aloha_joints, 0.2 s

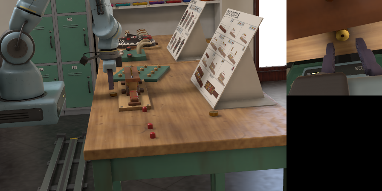R joints -12 26 -11 144 22 13 -26, 367 11 43, 0 0 -100, -2 -100 0, 36. Torso joints 505. Base. Camera 386 -1626 405, 5 97 -25, 100 -7 -6
[-0.204, 0.452, -0.199, 2.512, 0.387, 0.234, -0.456, 0.50, 0.505, 0.000, 0.000, 0.000]

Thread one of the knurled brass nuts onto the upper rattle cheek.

[-0.153, 0.492, -0.143, 2.516, 0.425, 0.174, -0.464, 0.50, 0.505, 0.000, 0.000, 0.000]
